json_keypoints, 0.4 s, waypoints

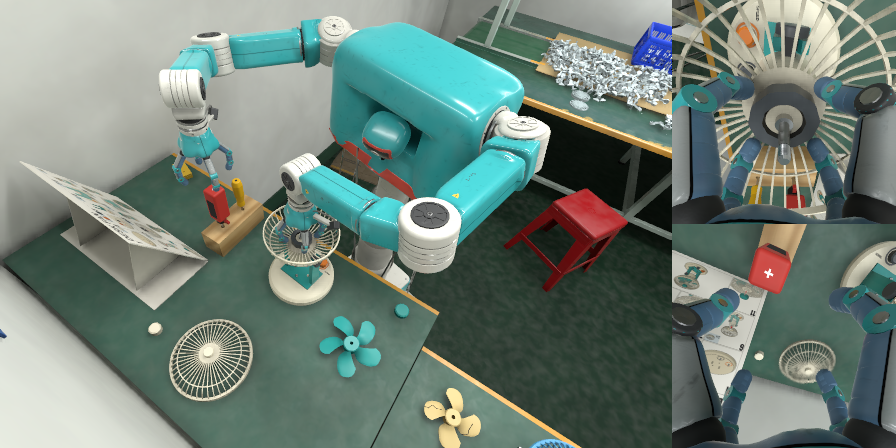R 496 -204 318, 1 0 -100, 14 99 0, 89, tips 0 -51 123, 52 0 123, 0 51 123, -51 0 123. L 385 10 197, 0 0 -100, 48 88 0, 64, tips 0 39 123, 39 0 123, 0 -38 123, -38 0 123. Base. Camera 711 416 901, -47 -42 -78, -74 67 8
{"right": {"points": [495.4, -204.0, 438.3, 488.5, -258.0, 318.2, 503.7, -149.9, 318.3], "thumb": [0.0, -51.3, 123.0], "index": [51.6, 0.0, 123.0], "middle": [0.0, 51.2, 122.8], "ring": [-51.3, 0.0, 122.9]}, "left": {"points": [384.6, 10.6, 316.8, 405.0, 47.1, 196.8, 364.9, -26.7, 196.9], "thumb": [0.0, 39.0, 123.3], "index": [38.5, 0.0, 123.1], "middle": [0.0, -38.4, 123.2], "ring": [-38.5, 0.0, 123.0]}, "base": [0.0, 0.0, 0.000]}

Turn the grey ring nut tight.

{"right": {"points": [495.5, -203.9, 438.2, 488.5, -258.2, 318.1, 503.8, -149.5, 318.2], "thumb": [0.0, -51.6, 123.0], "index": [52.1, 0.0, 122.9], "middle": [0.0, 51.7, 122.6], "ring": [-52.2, 0.0, 122.8]}, "left": {"points": [384.5, 10.1, 317.1, 368.7, 49.0, 197.0, 400.9, -28.7, 197.1], "thumb": [0.0, 39.5, 123.4], "index": [39.1, 0.0, 123.2], "middle": [0.0, -39.2, 123.1], "ring": [-38.8, 0.0, 123.1]}}
